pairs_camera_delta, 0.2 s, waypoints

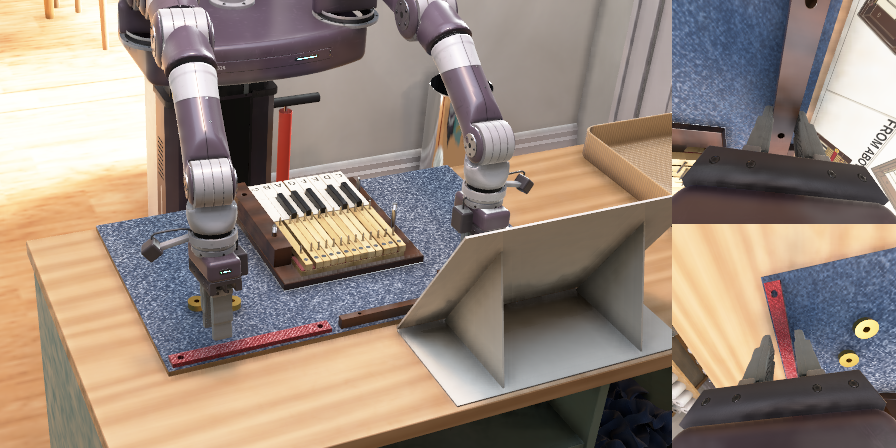R -174 147 1644, 0 92 40, -42 -37 83, 31. L 228 71 1834, -4 88 47, 41 44 -80, 31. Base. Camera 1919, 6 -85 -53

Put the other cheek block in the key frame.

R: position x=+0 y=+0 z=+0 | L: position x=-1 y=+0 z=+0 rotation rx=-0.1 ry=+0.0 rz=+0.0 grip=-31 | base forward=+0 left=+0 turn_left=+0.0
